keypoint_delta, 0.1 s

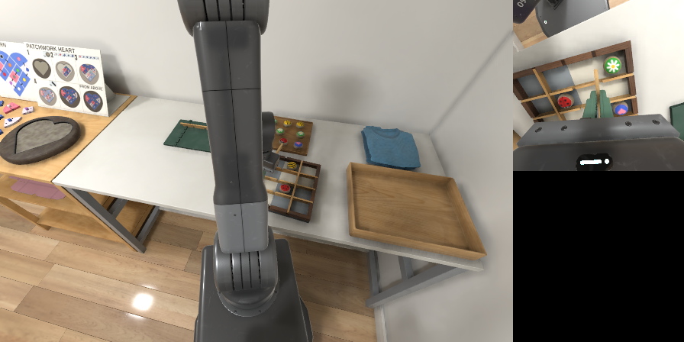R 13 613 480, -1 100 0, -88 -1 47, 5. Base. Camera 1512, 0 77 64, 100 0 0

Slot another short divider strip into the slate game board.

R534509469499500504506500494 B500500500
